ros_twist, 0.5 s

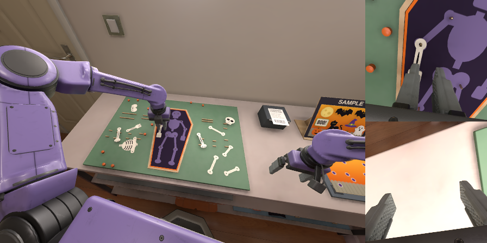R 398 -304 899, 0 0 -100, 0 100 0, 94. L 499 244 858, 0 0 -100, 24 -97 0, 22. Base. Head 16 50. Camera 123 23 1410, 61 18 -77, 28 -96 0

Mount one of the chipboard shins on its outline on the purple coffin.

right_twist: {linear: {x: 0.000, y: 0.000, z: 0.000}, angular: {x: 0.00, y: 0.00, z: 0.00}}
right_gripper: {position: 0.094}
left_twist: {linear: {x: 0.013, y: -0.259, z: 0.002}, angular: {x: -0.01, y: -0.01, z: 0.37}}
left_gripper: {position: 0.022}
cmd_vel: {linear: {x: 0.000, y: 0.000}, angular: {z: 0.000}}
head: {pan: 0.00, tilt: 0.00}
